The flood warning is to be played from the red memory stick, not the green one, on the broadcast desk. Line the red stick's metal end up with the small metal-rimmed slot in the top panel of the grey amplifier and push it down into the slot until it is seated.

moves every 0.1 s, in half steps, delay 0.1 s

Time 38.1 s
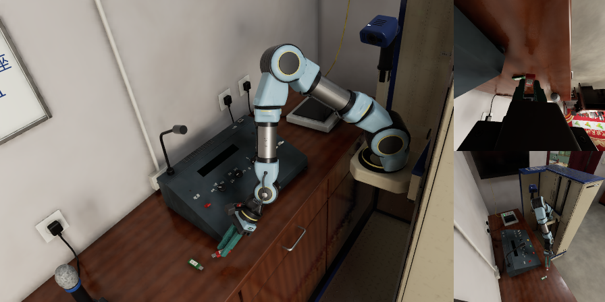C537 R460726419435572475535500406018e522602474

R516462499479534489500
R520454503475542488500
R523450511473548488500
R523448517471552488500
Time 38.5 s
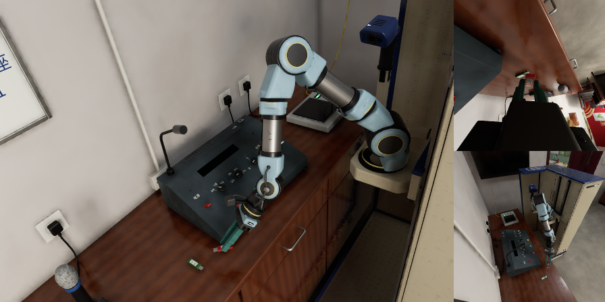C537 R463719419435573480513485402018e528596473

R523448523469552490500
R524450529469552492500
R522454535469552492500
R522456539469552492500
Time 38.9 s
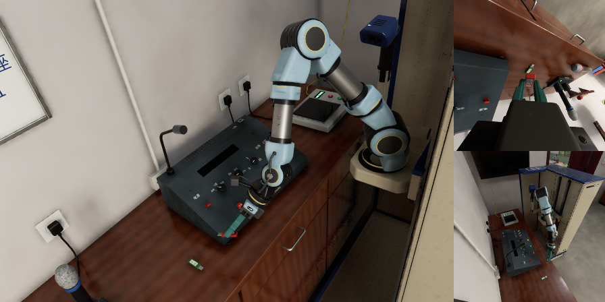C537 R468708423434575489474464411018e538587474

R521458547470552494500
R521458551470554496500
R521462555472554498500
R520464561472554498500
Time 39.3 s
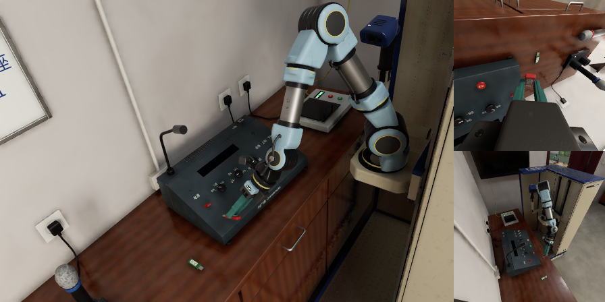C537 R473698434435576499438446443018e554578476

R518466567470552500500
R518466571470552502500
R517470575472552502500
R515472579472554504500
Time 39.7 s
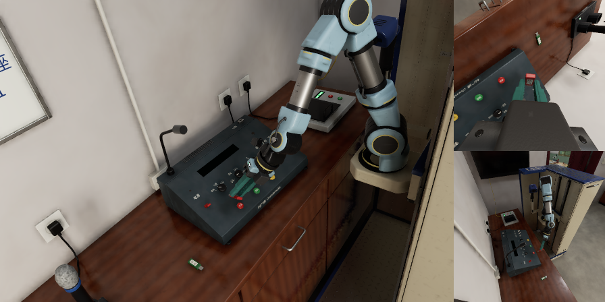C537 R477690449435576507424437485018e569573475

R515474583470554506500
R515476587470554506500
R514478591470554506500
R512478593472552508500
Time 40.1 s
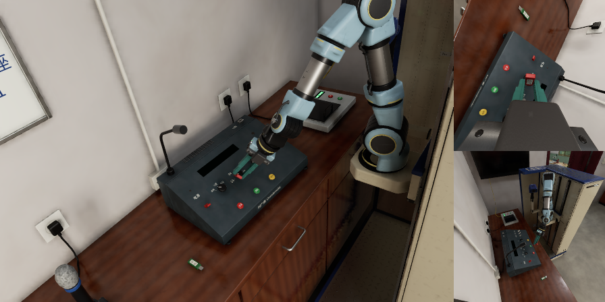C537 R480686465437576515428435524018e577570474

R510482596473552512500
R510484600473554512500
R508488602473554512500
R507488606473552514500
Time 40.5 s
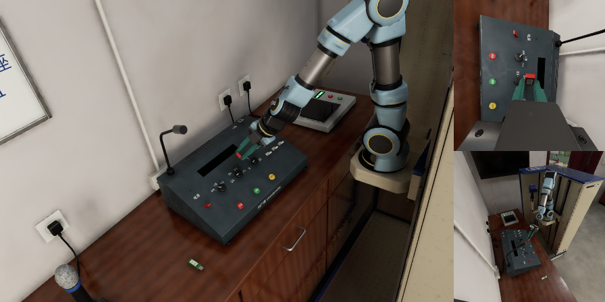C537 R483681488439575525454441567018e585569473

R505490608473552516500
R505492608473552518500
R503496610475552518500
R501498612475552520500
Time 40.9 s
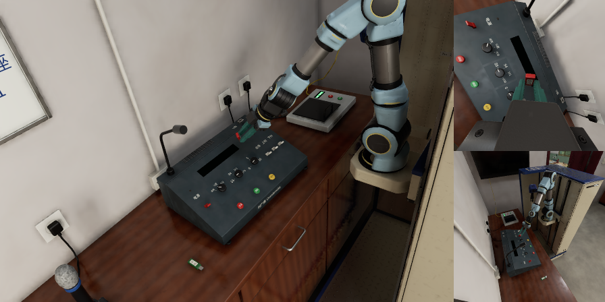C537 R484680511441574533492454589018e583570477

R499500616475552522500
R499502616475552522500
R495504617475552524500e478514564
R495506615475552524500e480518571
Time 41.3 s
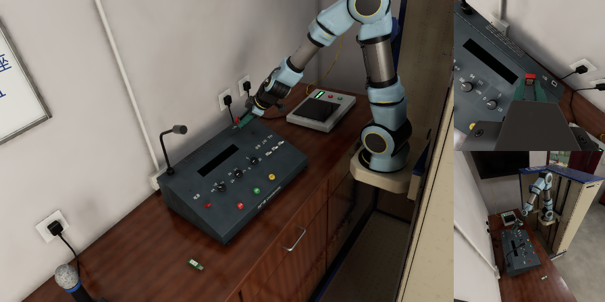C537 R484680533444572540527471592018e579571484

R495506605477546523500e484518567
R494506591481538521500
R494506568487528517500
R497504546491520511500
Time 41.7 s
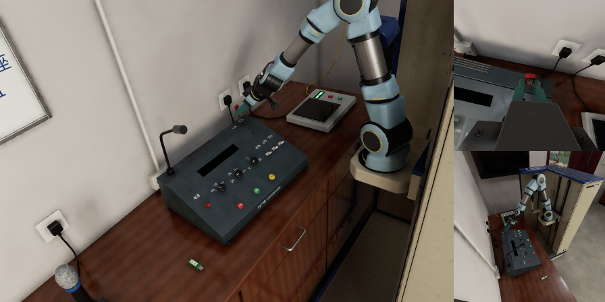C537 R483682555447570547560493579018e576575499

R498502524496512506500e491506511
R499500508
R500498500
hold
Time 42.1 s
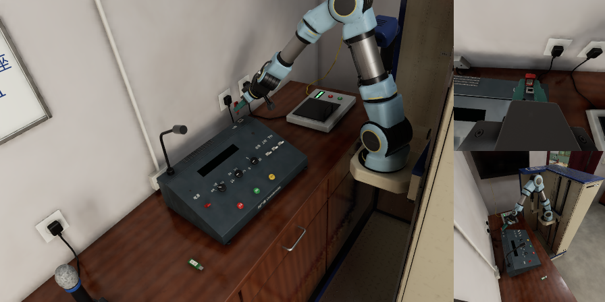C537 R482683562447569550568499573018e574576503

hold
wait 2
R504504500
R506512502
R506518504
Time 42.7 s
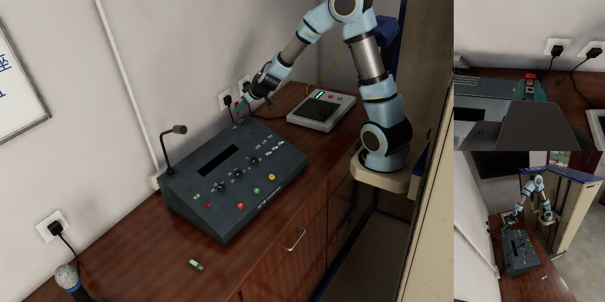C537 R483684562447569550568499573018e574576503

R508520503498502500500
R506518502e490506507
R504516502e488504503
R502512500e492504504
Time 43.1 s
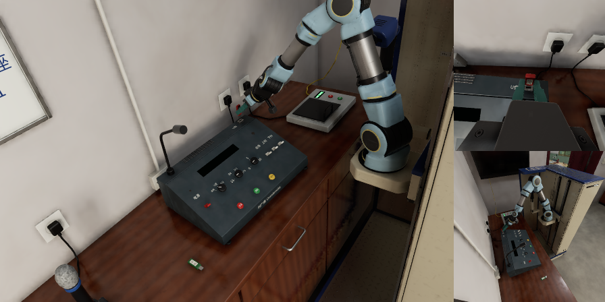C537 R484688563448570549569500573018e573578506

R502508500e497504508
R500504500e498502506
Re498502502
hold
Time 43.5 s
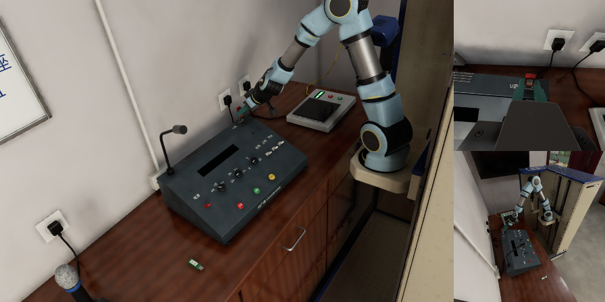C537 R484690563448570549569500573018e572579507

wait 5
R502500500
hold
R500502500
R500504500
R500506500
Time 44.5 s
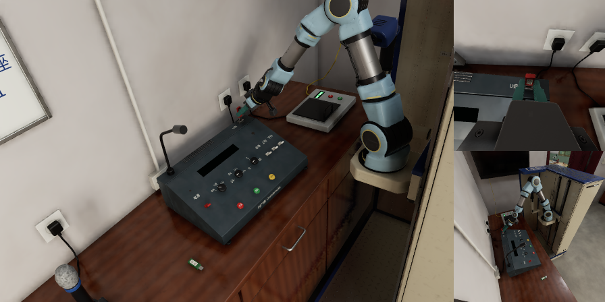C537 R484690563448570549569500573018e572579508

R502506500
R500508500
R500508500
hold
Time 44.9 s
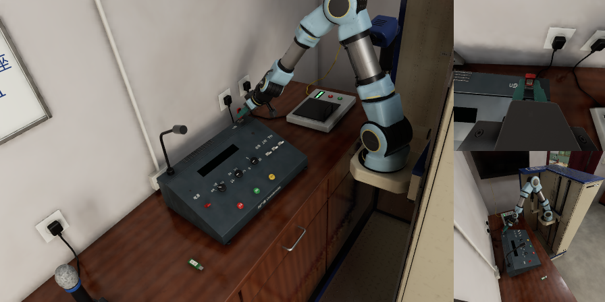C537 R484692563448569550569500573018e572580509

R502502500500500498500
hold
hold
R502508500
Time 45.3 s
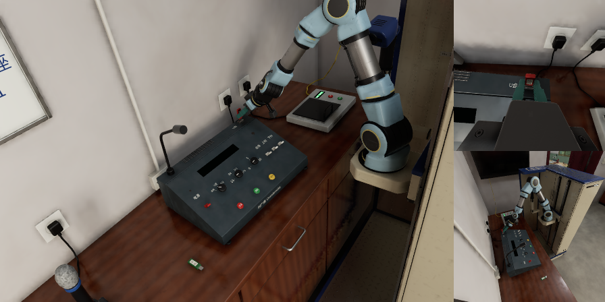C537 R484692563448570550569499573018e571580509

R502514500
R502518500
R502520500
R500516500
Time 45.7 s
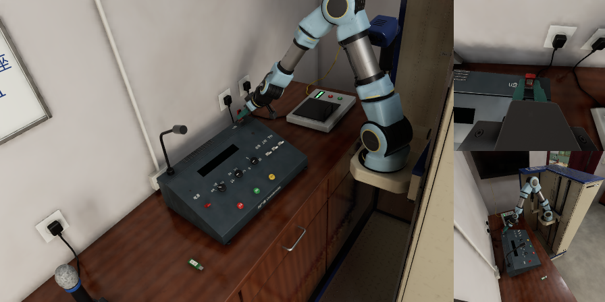C537 R484694563448569550569499573018e571581512

hold
hold
R502506500
R502502500
R502498500
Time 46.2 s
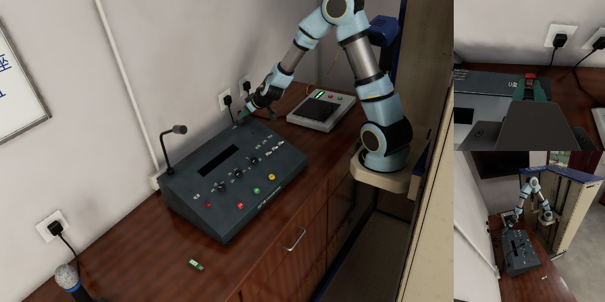C537 R484694563448569550569499573018e571581512

hold
hold
R502496500500502500532
R502498500
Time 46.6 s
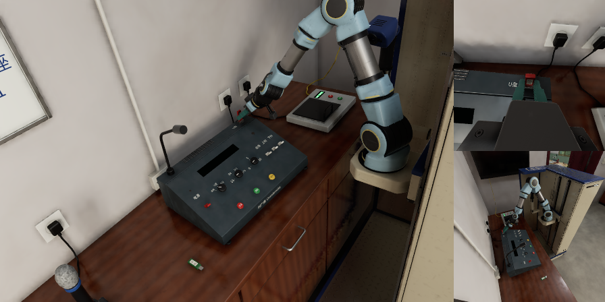C537 R484694563448570550569499572024e571581511

hold
hold
hold
hold
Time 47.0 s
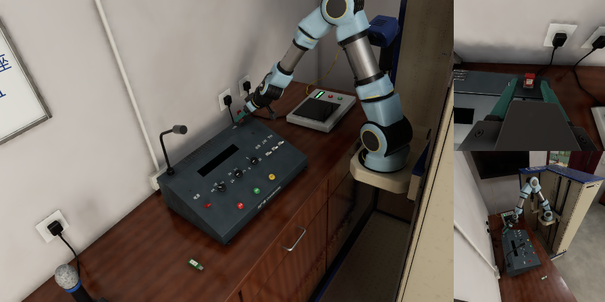C537 R484694563449570550569499572050e571581511

R500498498
R502494496
R508488494
R513476489
R519464481
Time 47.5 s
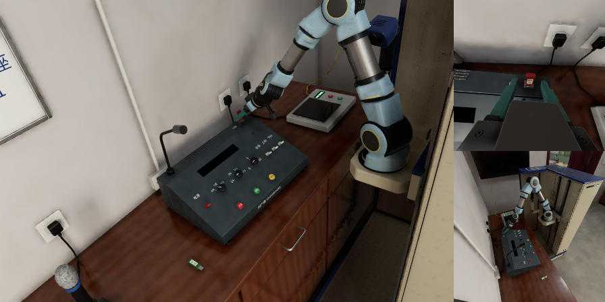C537 R485692562449570550569499572050e572579508

R526450474
R532440470
R532440470
R528446474
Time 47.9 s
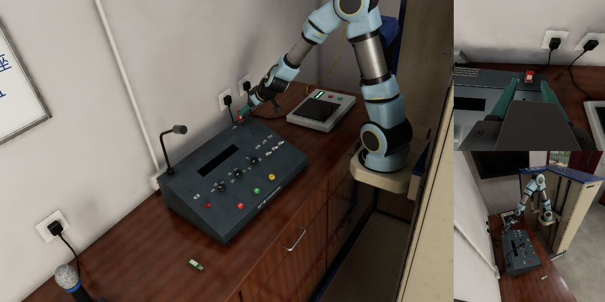C537 R491681556449570550569499572050e580572492

R523458481
R515470485
R508486494
hold
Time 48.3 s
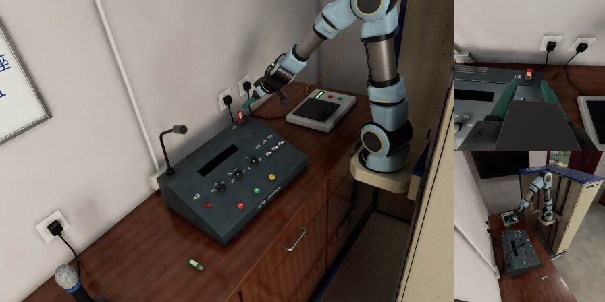C537 R495674552448570550569499572050e584570484

R500500500
hold
hold
hold
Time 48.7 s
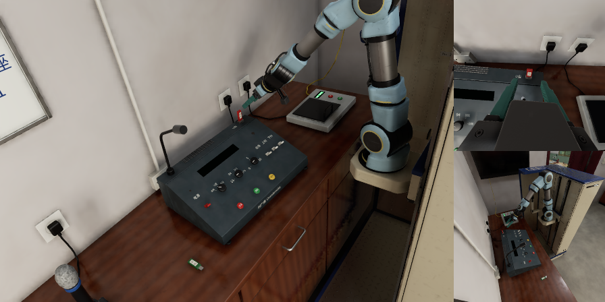C537 R495673552449570550569499572050e584570483

hold
hold
R502500502
hold
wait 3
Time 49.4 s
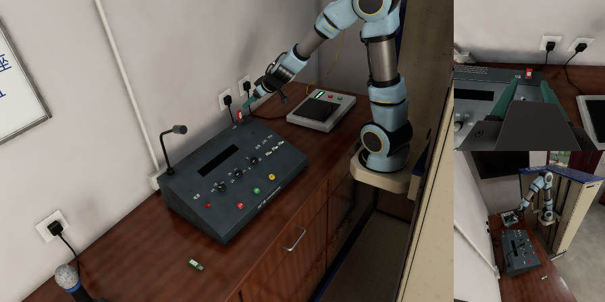C537 R495673552449570550569499572050e584570483

hold
hold
hold
hold
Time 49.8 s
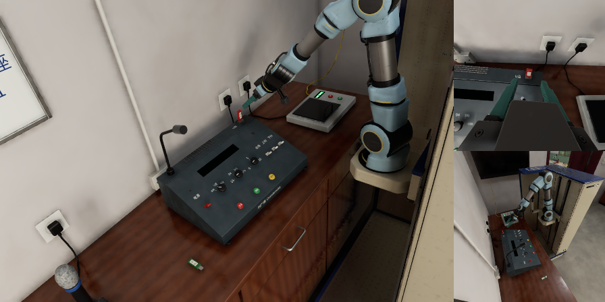C537 R495673552449570550569499572050e584570483

hold
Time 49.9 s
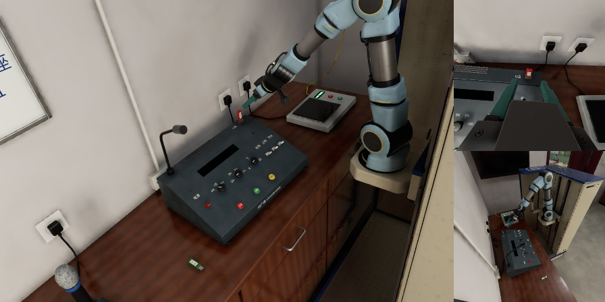C537 R495673552449570550569499572050e584570483

hold
hold
hold
hold
hold
R500500500
done
